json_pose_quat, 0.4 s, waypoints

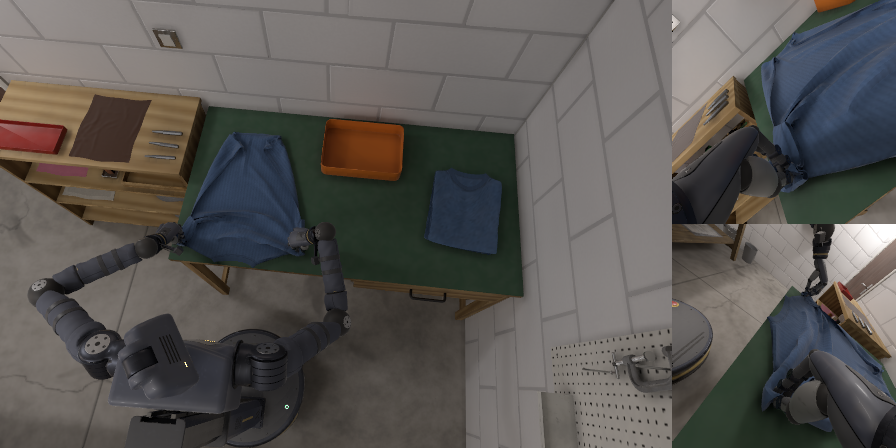R 520 -239 833, 0 0 -100, 9 100 0, 0, tips 15 38 125, 21 51 126, 4 52 125, -13 47 122, -28 49 109. L 528 233 834, 0 0 -100, -99 14 0, 0, tips 14 -39 125, 22 -52 126, 7 -52 126, -13 -47 121, -27 -49 109. Base. Camera 42 -410 2361, 36 2 -93, 7 -100 0
{"right": {"position": [0.520, -0.239, 0.833], "rotation": [0.001, -0.043, -0.999, -0.002], "gripper": 0.000, "thumb": [0.015, 0.038, 0.125], "index": [0.021, 0.051, 0.126], "middle": [0.004, 0.052, 0.125], "ring": [-0.013, 0.047, 0.122], "little": [-0.028, 0.049, 0.109]}, "left": {"position": [0.528, 0.233, 0.834], "rotation": [0.001, -0.657, 0.754, -0.001], "gripper": 0.000, "thumb": [0.014, -0.039, 0.125], "index": [0.022, -0.052, 0.126], "middle": [0.007, -0.052, 0.126], "ring": [-0.013, -0.047, 0.121], "little": [-0.027, -0.049, 0.109]}, "base": [0.000, 0.000, 0.000]}

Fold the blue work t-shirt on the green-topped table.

{"right": {"position": [0.520, -0.238, 0.838], "rotation": [-0.003, -0.043, -0.999, 0.000], "thumb": [0.022, 0.082, 0.097], "index": [0.018, 0.024, 0.112], "middle": [0.005, 0.041, 0.119]}, "left": {"position": [0.528, 0.233, 0.835], "rotation": [-0.001, -0.657, 0.754, 0.003], "gripper": 0.001, "thumb": [0.022, -0.085, 0.096], "index": [0.018, -0.025, 0.112], "middle": [0.005, -0.038, 0.118]}}
